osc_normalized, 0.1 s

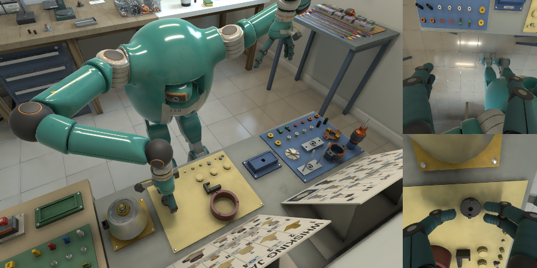R 471 -217 15, 0 0 -100, -100 -1 0, 44, tips 0 -31 130, 12 30 131, -12 30 131. L 259 314 274, 0 0 -100, 0 -100 0, 126, tips 0 75 145, 12 -74 147, -12 -74 147. Base. Camera 849 -295 709, -61 32 -72, 46 89 1

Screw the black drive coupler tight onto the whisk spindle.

[-0.002, 0.000, -0.034, 0.000, 0.000, 0.000, 0.29, 0.000, 0.000, 0.000, 0.000, 0.000, 0.000, 0.000, 0.000, 0.000, 0.000, 0.000, 0.000, 0.000, 0.000, 0.000, -1.00, 0.000, 0.000, 0.000, 0.000, 0.000, 0.000, 0.000, 0.000, 0.000, 0.000, 0.000, 0.000]
